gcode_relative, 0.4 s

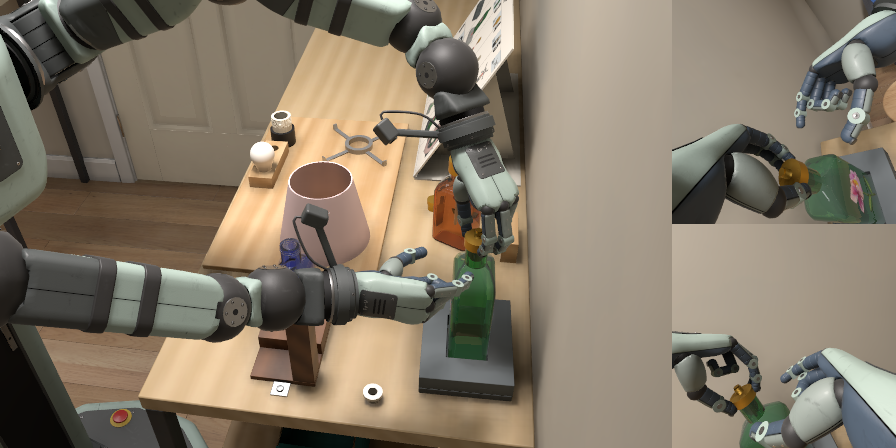R 642 191 988, 25 95 -20, 97 -25 0, 34, tips 12 7 104, 12 71 105, 5 37 62, -8 34 56. L 665 248 991, 2 0 -100, -80 60 -2, 23, tips 15 -20 104, 18 -57 105, 4 -56 104, -9 -37 47. Base. Camera 829 -372 1545, -38 67 -64, 89 46 -5

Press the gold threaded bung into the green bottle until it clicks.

T1 G91 G1 X0.3 Y0.1 Z-0.2 A0.0 B0.0 C0.0 S34.7
T2 G91 G1 X0.2 Y0.3 Z8.3 A0.0 B0.0 C0.0 S8.3
